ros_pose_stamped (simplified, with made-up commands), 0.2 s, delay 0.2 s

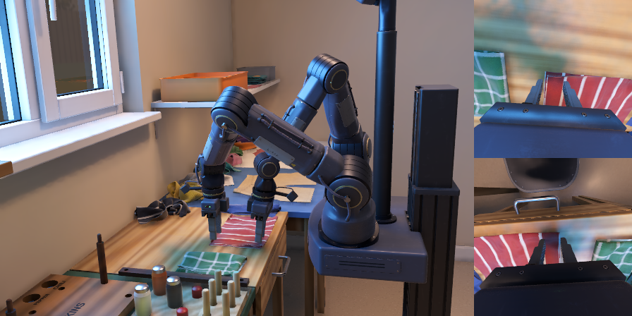R 324 56 798, 12 -2 -99, 0 100 -2, 30. L 465 52 797, 0 -3 -100, 0 -100 3, 41. Base. Camera 41 1355 1353, 25 -94 -23, -97 -25 -4
right_pose: {position: {x: 0.3236, y: 0.0559, z: 0.7976}, orientation: {x: -0.002, y: 0.998, z: -0.010, w: 0.060}}
right_gripper: {position: 0.0303}
left_pose: {position: {x: 0.4655, y: 0.0521, z: 0.7970}, orientation: {x: 1.000, y: 0.001, z: -0.001, w: 0.013}}
left_gripper: {position: 0.0407}
base: {forward: 0.0000, left: 0.0000, turn_left: 0.000}

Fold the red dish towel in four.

right_pose: {position: {x: 0.3254, y: 0.0566, z: 0.7833}, orientation: {x: -0.002, y: 0.998, z: -0.010, w: 0.060}}
left_pose: {position: {x: 0.4648, y: 0.0535, z: 0.7823}, orientation: {x: 1.000, y: 0.001, z: -0.001, w: 0.013}}
base: {forward: 0.0000, left: -0.0001, turn_left: 0.000}
